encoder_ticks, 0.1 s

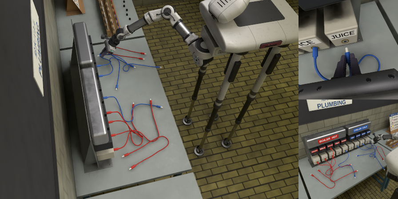R joints 68 115 -129 83 -50 19 -9, 851 -359 84, 65 -2 -76, -1 -100 2, 12. Torso joints 663. Base. Camera 936 1148 1640, -17 -55 -82, -97 25 3
2827,3361,585,2993,1478,2264,1950,12,663,0,0,2048

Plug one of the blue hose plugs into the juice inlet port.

2817,3344,598,2971,1439,2279,1984,0,664,0,0,2048
